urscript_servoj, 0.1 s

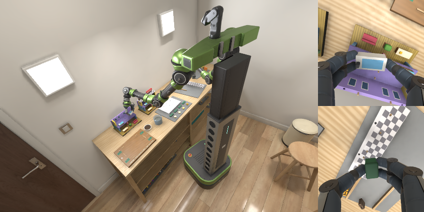R joints 14 22 78 -11 -62 -162, 646 -381 969, 0 -1 -100, -86 50 0, 14, tips 0 -15 144, 12 17 146, -12 16 146. L joints 29 34 68 -41 -101 -95, 557 565 1015, 0 -1 -100, -52 85 -1, 46, tips 0 32 145, 12 -31 146, -12 -32 146. Torso joints 759. Base. Camera -608 776 2005, 69 -32 -65, -54 -83 -16
servoj([0.2522, 0.3836, 1.3670, -0.2001, -1.0770, -2.8319]) # right
rq_move(226) # right
set_thumb([0.000, -0.015, 0.144]) # right
set_index([0.012, 0.017, 0.146]) # right
set_middle([-0.012, 0.016, 0.146]) # right
servoj([0.4992, 0.5873, 1.1908, -0.7101, -1.7604, -1.6662]) # left
rq_move(161) # left
set_thumb([0.000, 0.032, 0.145]) # left
set_index([0.012, -0.031, 0.146]) # left
set_middle([-0.012, -0.032, 0.146]) # left
set_torso([0.759])
set_base([0.000, 0.000, 0.0000])

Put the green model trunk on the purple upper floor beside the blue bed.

servoj([0.2544, 0.3850, 1.3647, -0.1976, -1.0761, -2.8339]) # right
rq_move(255) # right
set_thumb([0.000, 0.000, 0.137]) # right
set_index([0.012, 0.003, 0.141]) # right
set_middle([-0.012, 0.001, 0.140]) # right
servoj([0.4973, 0.5850, 1.1963, -0.7113, -1.7629, -1.6663]) # left
rq_move(191) # left
set_thumb([0.000, 0.027, 0.144]) # left
set_index([0.012, -0.027, 0.146]) # left
set_middle([-0.012, -0.028, 0.146]) # left
set_base([0.000, 0.000, -0.0012])
